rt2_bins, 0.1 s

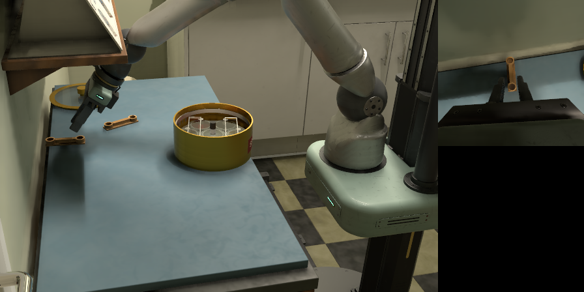R 703 -97 890, 59 -4 -81, -7 -100 0, 25. Base. Camera 638 1080 1452, -20 -86 -48, -98 22 2

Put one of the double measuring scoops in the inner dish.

0 132 128 124 128 128 128 197 128 128 128
